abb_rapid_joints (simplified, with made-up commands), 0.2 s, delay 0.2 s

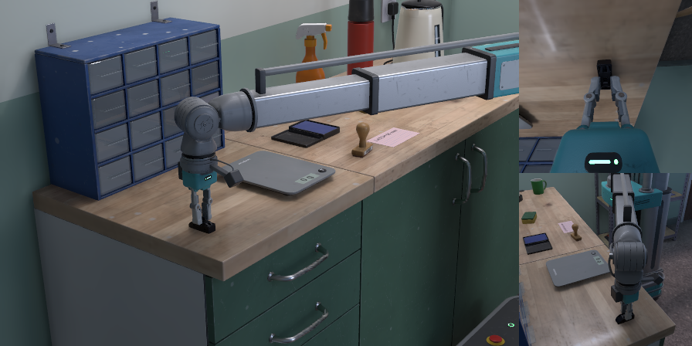R joints -64 257 229 0 -90 64, 471 870 28, 0 0 -100, 0 100 0, 14. Torso joints 563. Camera -573 1947 705, 60 -71 -37, -77 -63 -2
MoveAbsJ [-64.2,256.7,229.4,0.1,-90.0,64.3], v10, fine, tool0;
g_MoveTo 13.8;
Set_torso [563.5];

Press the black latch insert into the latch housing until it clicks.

MoveAbsJ [-64.2,256.6,229.3,0.0,-89.9,64.3], v10, fine, tool0;
g_MoveTo 28.9;
Set_torso [564.6];
